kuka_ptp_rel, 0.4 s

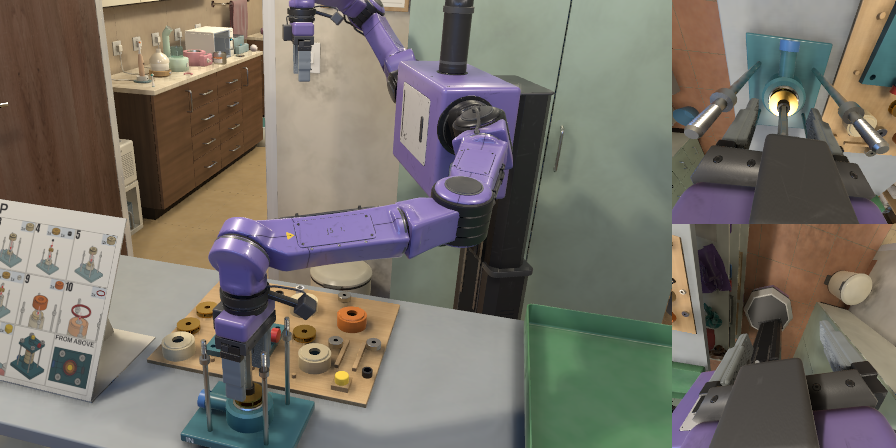R joints 160 56 57 116 90 125 -171, 360 -224 399, 0 0 -100, 0 -100 0, 94. L joints 70 66 111 62 -64 -107 -2, 537 562 97, 0 0 -100, -51 -86 0, 68. Torso joints 795. Base. Camera 552 1303 676, -17 -90 -41, -98 18 3

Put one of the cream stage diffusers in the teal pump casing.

R: PTP_REL {A1 -0.01, A2 -0.15, A3 0.03, A4 -0.17, A5 0.04, A6 0.06, A7 -0.08}
L: PTP_REL {A1 10.00, A2 1.06, A3 -0.06, A4 2.26, A5 7.93, A6 -15.25, A7 9.50}
